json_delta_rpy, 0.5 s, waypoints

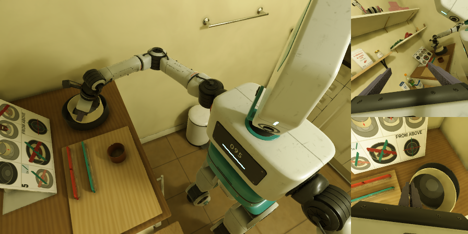R 516 -554 129, 42 -26 -87, -54 -84 -1, 5. L 286 340 444, 62 -78 -7, -73 -54 -42, 128. Base. Camera 474 151 845, -36 -52 -77, -85 53 3

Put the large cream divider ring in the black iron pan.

{"right": {"position": {"x": 8.7, "y": -71.6, "z": -14.1}, "rotation": {"roll": -0.5, "pitch": 0.2, "yaw": -5.2}, "grip": 0.05}, "left": {"position": {"x": 0.0, "y": 0.1, "z": 0.0}}, "base": {"forward": -0.3, "left": 0.0, "turn_left": 0.0}}
